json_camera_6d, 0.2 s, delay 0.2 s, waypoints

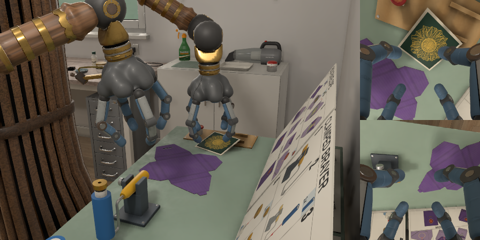R -90 25 831, 20 87 44, 85 -38 36, 79, tips 0 -51 179, 48 0 179, 0 48 178, -47 0 178. L 95 32 1077, 7 92 38, 73 -31 61, 94, tips 0 57 179, 57 0 179, 0 -56 179, -57 0 179. Base. Camera 475, -2 -94 -35
{"right": {"position": [-0.090, 0.025, 0.831], "rotation": [-0.486, -0.302, 0.820, 0.851, -0.380, 0.364], "gripper": 0.079, "thumb": [0.000, -0.051, 0.179], "index": [0.048, 0.000, 0.179], "middle": [0.000, 0.048, 0.178], "ring": [-0.047, 0.000, 0.178]}, "left": {"position": [0.095, 0.032, 1.077], "rotation": [-0.681, -0.240, 0.691, 0.729, -0.307, 0.612], "gripper": 0.094, "thumb": [0.000, 0.057, 0.179], "index": [0.057, 0.000, 0.179], "middle": [0.000, -0.056, 0.179], "ring": [-0.057, 0.000, 0.179]}, "base": [0.000, 0.000, 0.000]}

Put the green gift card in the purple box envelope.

{"right": {"position": [-0.090, 0.025, 0.831], "rotation": [-0.477, -0.306, 0.824, 0.857, -0.370, 0.359], "gripper": 0.080, "thumb": [0.000, -0.050, 0.178], "index": [0.050, 0.000, 0.179], "middle": [0.000, 0.050, 0.179], "ring": [-0.050, 0.000, 0.179]}, "left": {"position": [0.098, 0.031, 1.090], "rotation": [-0.704, -0.234, 0.670, 0.694, -0.426, 0.580], "gripper": 0.094, "thumb": [0.000, 0.057, 0.179], "index": [0.058, 0.000, 0.179], "middle": [-0.001, -0.057, 0.179], "ring": [-0.057, 0.000, 0.179]}, "base": [0.000, -0.001, 0.000]}
